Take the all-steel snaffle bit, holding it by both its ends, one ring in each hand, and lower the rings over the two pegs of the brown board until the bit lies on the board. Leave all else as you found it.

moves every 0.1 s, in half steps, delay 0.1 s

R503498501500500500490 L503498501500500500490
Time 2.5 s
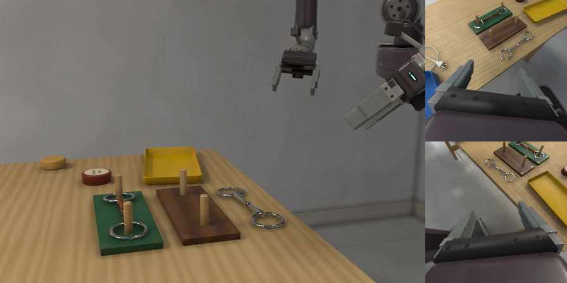C512 R557538599475564427404491526094e580433637 L561536463429566524545517588094e616434472

R492502488502500499500 L496502506499500498500
R478508467504502499500 L486508513500500494500
R462512446507504495500 L474514522499500490500
R450516429510506492500 L466520529499500485500
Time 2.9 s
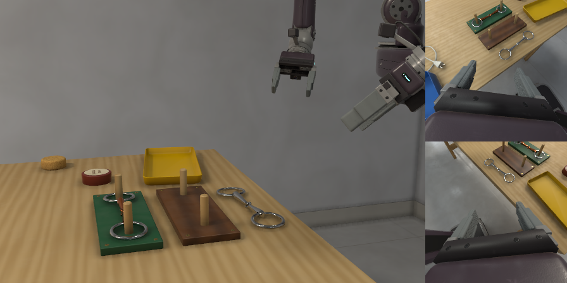C512 R553539594475566429404492526084e578433634 L559537464431568524546516588084e614434472

R443518421511506494500 L461522533498500484500
R442520419511506494500 L461522533498500484500
R444518418511506494500 L461522535497500484500
R444518418513506493500 L462520537497500484500
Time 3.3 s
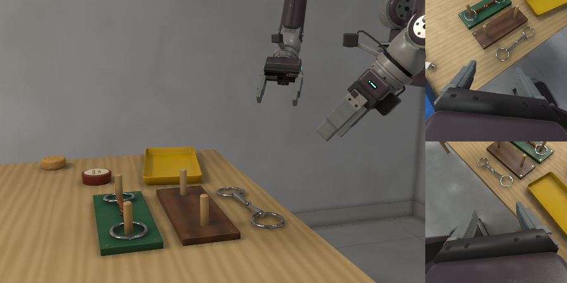C512 R541544578477573435404495529084e573435618 L550542471439576524547511587084e605435477

R441518417513506493500 L461520535498500484500
R441518417511506494500 L461520535498500484500
R442518419511508494500 L461522533497500486500
R442518419511508494500 L461520535497500486500
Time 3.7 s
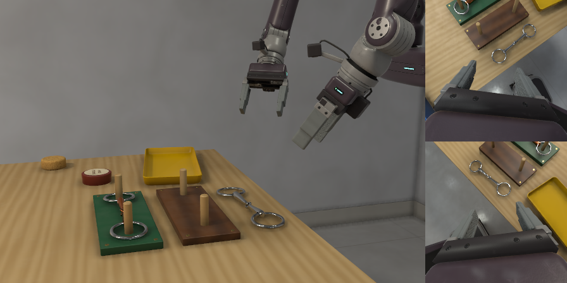C512 R529548560478579443405498532084e570439602 L541547478448583522548506587084e596436483

R442518419511506494500 L459520535498500484500
R442518419513506493500 L459520535498500484500
R450516429511506494500 L464518530497500486500
R459512444508506497500 L474514524499500490500
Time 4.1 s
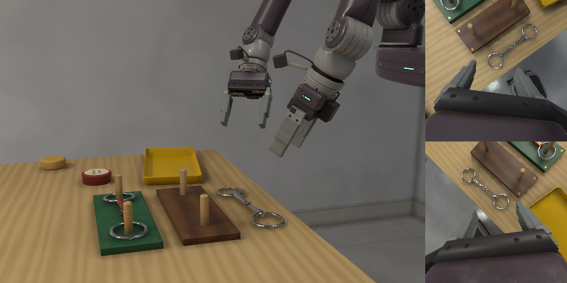C512 R516552543481585451407500536084e567447589 L532552485459588522549502587084e587439489

R475506466504504499500 L484506516498500494500
R489500487 L494500508499500498500
hold
hold
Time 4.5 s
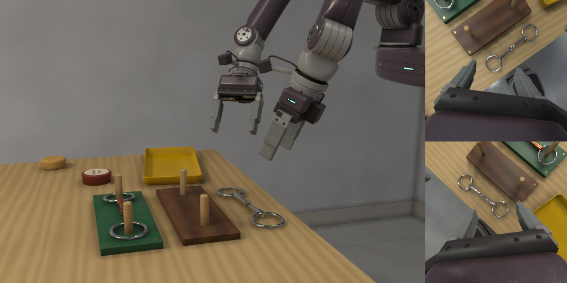C512 R511554537481587454408500538084e566454584 L529554488462590521549500587084e583441492

R501498502
hold
L503498503
R503496503 L504496505
hold
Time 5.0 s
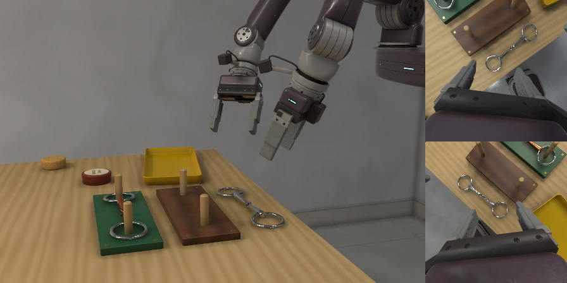C512 R511554537481586454408500538084e566454584 L529554488462590521549500587084e583441491

hold
hold
L503498501
R503504503 L503502501
R503514503e498518501 L503514503e498518501
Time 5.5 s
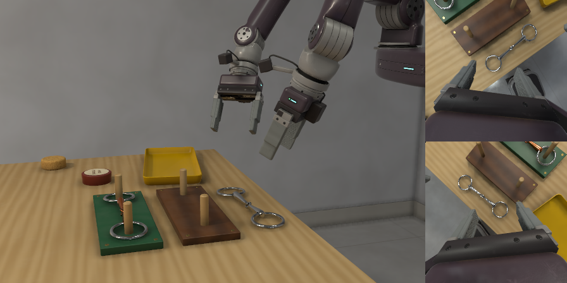C512 R511554537481586454408500538084e566453584 L529554488462590521549500587084e583441492

R501530504e498536501 L503530503e498534501
R501546502e497550499 L503544501e497548499
R501548502e497552499 L501548502e495550498
R503548501e497550499 L501550502e496552499
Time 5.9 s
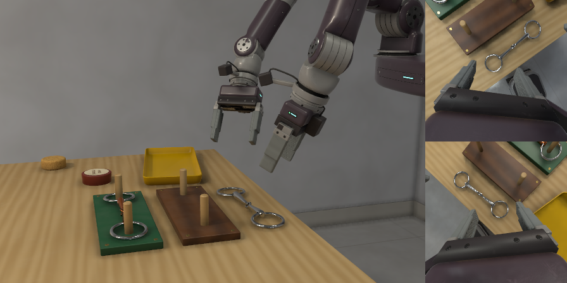C512 R511562537481587454408500538084e566460584 L530561488462590521549500587084e583447491

R503542503e497546499 L503544503e498548501
R503538503e500542500 L503536503e500540500
R503540501e500546500 L503538501e498542501
R503544501e499548498 L501542502e498548501
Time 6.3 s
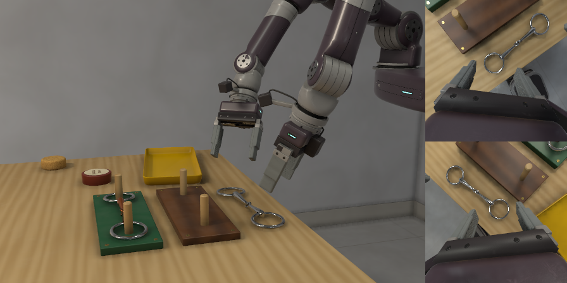C512 R511571537481586454408500538084e565469584 L530570488462590521549500587084e582457491

R503540501e500544500 L503542501e498546501
R501528502e503536501 L501528502e503534501
R501514504 L503514501e503522503
L503502503
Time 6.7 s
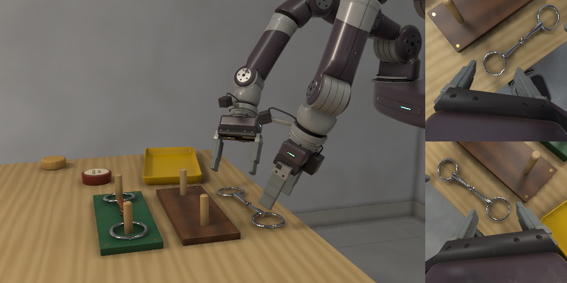C512 R511579537481586454408500538084e566478584 L529578488462590521549500587084e583465491

hold
R503500501
hold
L501500502
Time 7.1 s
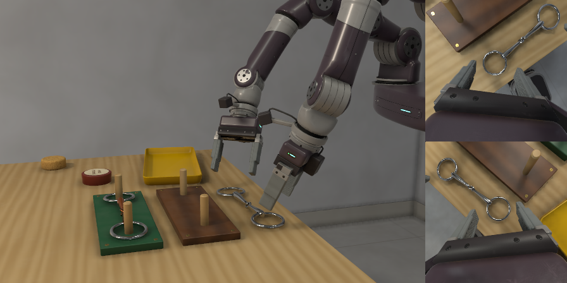C512 R511579537481586454408500538084e566478584 L530578488462590521549500587084e583466492

R501512502500502500500 L496510506
R500530500 L488526508500502500500
R496544495500504500500 L482540510
R493546487500506500500 L481546513500502500500
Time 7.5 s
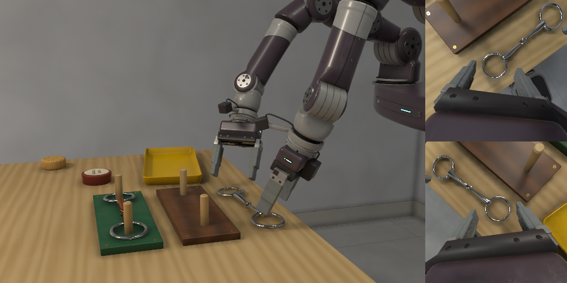C512 R511583537480587454408500539084e565481584 L528582489463590522550500587084e581469492

R493534487500506500500 L485536512
R497522491 L491524510499502503500
R499508496 L498510505
hold
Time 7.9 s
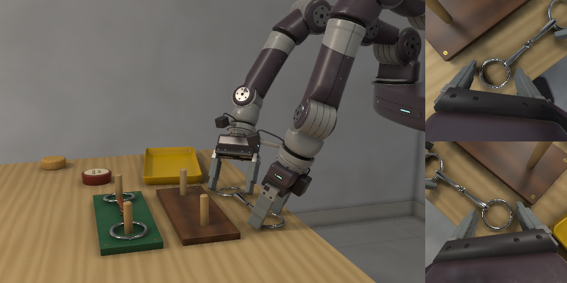C512 R509590534479587455409500542084e564488581 L525590491463590522551500586084e577476492

L503498501500500500500
R503500501500500500474 L501498502500500500474
hold
R503500501 L501498502500500500500
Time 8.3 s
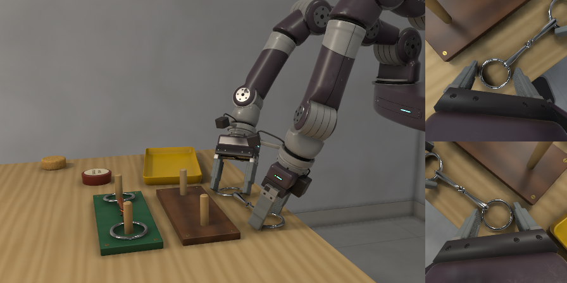C512 R509590534479587455409500542070e564489581 L524590491462590522551500586069e577477492

hold
hold
hold
R500480500 L500476500
R496456499 L496454499
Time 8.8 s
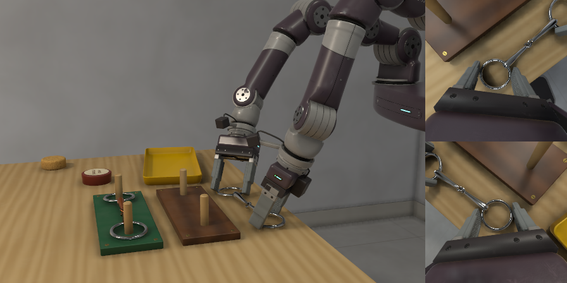C512 R509590534479587455409500542069e564489581 L524590491463590522551500586069e577477492

R486428496496504501500 L483430495501500502500
R477414495495508504500 L471416491501500504500
R455414486491510505500 L449416482502500506500
R433424479489512506500 L425426473504498505500
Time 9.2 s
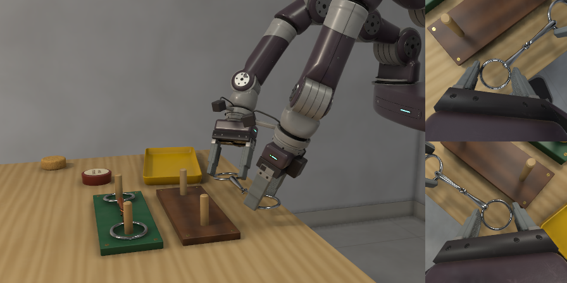C512 R506578533477586454411500545069e566481582 L521577489461589523551500586069e580469493

R416454472489514506500 L405454465504498505500
R406476467489514506500 L396474462502498506500
R415492470492512507500 L408490467502500506500
R436496480492508507500 L432496475500500506500
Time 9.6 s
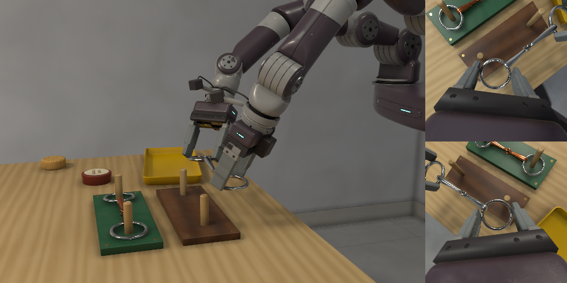C512 R490567527470582450415501553069e563488582 L503567483459588525550499586069e577473492

R468496492 L466496488500498506500
R492496501497502503500 L491494499
L501496502
hold
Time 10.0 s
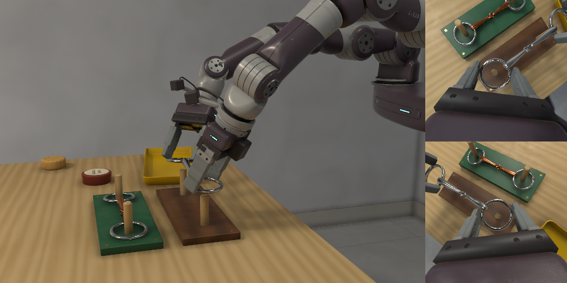C512 R481567524466579449417500556069e561500581 L494567479457587525550500587069e574481490

hold
hold
R504506505e500514500 L503506503e497514499
R504522505e500530500 L503522503e497528499
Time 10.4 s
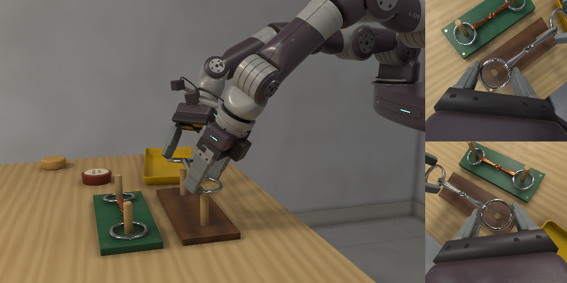C512 R481567523466579449417500556069e561500581 L494567479457587525550500587069e574482490

R503540503e498546501 L503538503e497544499
R501542502e500550500 L503542501e497548499
R503540503e500548500 L503540501e499546498
R504536505e500544500 L503534501e497542499
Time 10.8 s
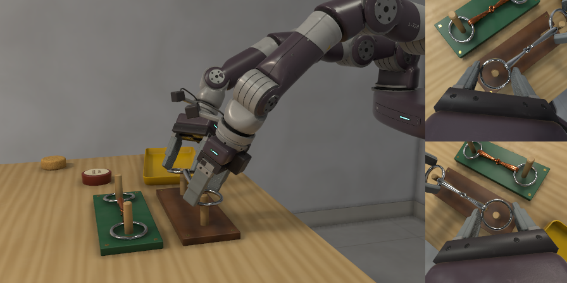C512 R481575524466579449417500556069e561508581 L494575479457587525550500587069e573489490

R506534504e500542500 L503534501e497542499
R505536502e500546500 L503538501e497546499
R503532503e500544500 L503534501e500544500
R503522503e500532500 L503518501e503532501
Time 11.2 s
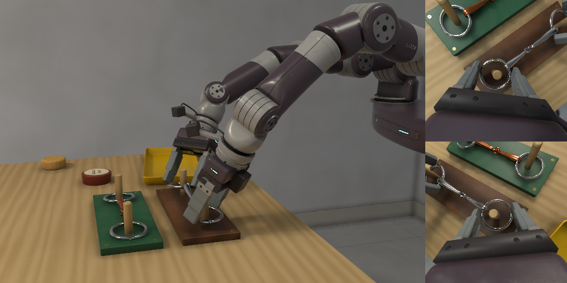C512 R481583524466579449417500556069e561516581 L494583479457587525550500587069e573497490

L503504503
hold
hold
hold
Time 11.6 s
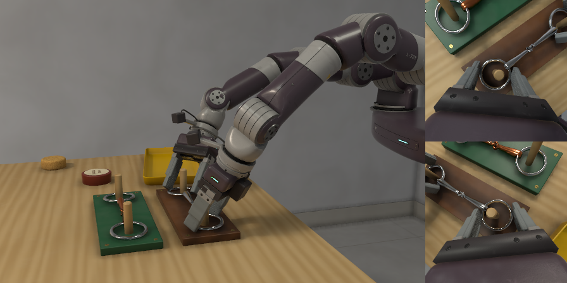C512 R481586524465579449417500556069e561519581 L494585479457587525550500587069e574500490

hold
R504500501500500500519 L501498504500500500519
hold
hold
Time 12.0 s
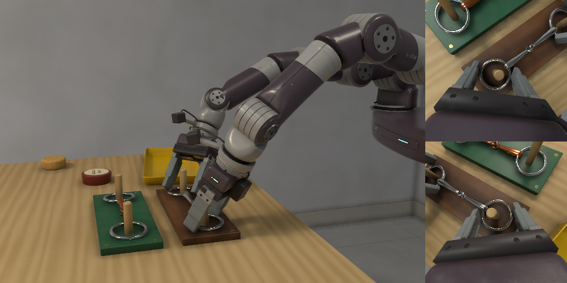C512 R481586524465579449417499556087e561519581 L494585479457587525550500587086e574500490

hold
R506494506 L506492500
R515478512 L513476495
R526456520 L524454490
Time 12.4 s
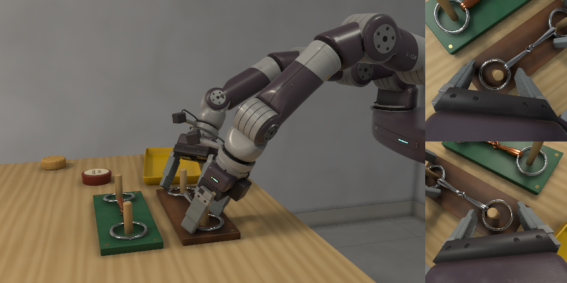C512 R481586524465579449417499556088e561518581 L494585479457587525550500587088e574500490

R540430529 L535430484
R549418536 L542416481
R552410539499500498500 L545408478
R549420536 L542418481
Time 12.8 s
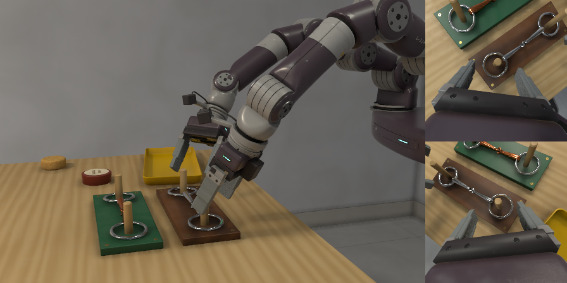C512 R488574529465579449417499556088e565498584 L500573476456587524550501587088e580489489

R540434529 L534434482
R526458519 L524456490
R512480511 L511478496
hold
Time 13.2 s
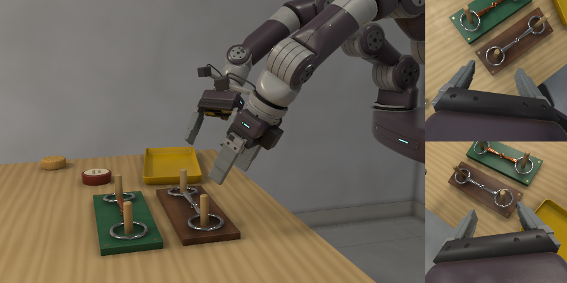C512 R496560535465579449417500556088e572482589 L507559472456587524550501587088e587480489

L501498502
hold
hold
hold
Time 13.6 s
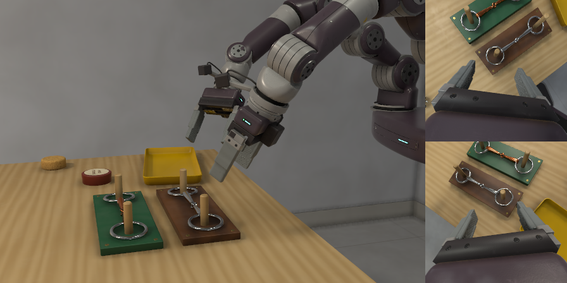C512 R496560535466579449417500556088e573482589 L507559472457587525550500587088e587479489

hold
hold
hold
hold
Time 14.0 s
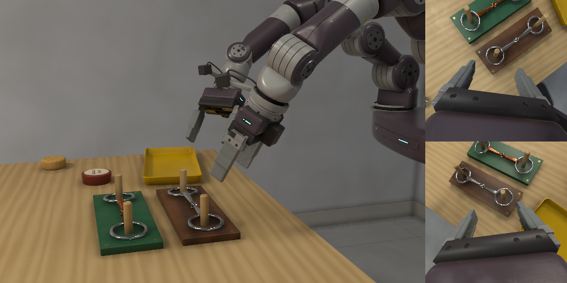C512 R496560535466579449417500556088e573482589 L507558472457587525550500587088e587479489

hold
hold
hold
hold
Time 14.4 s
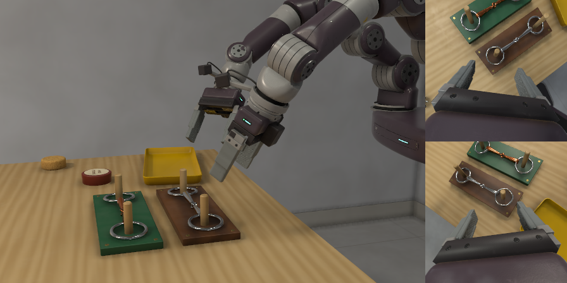C512 R496560535466579449417500556088e573482589 L507558472457587525550500587088e587479489

done
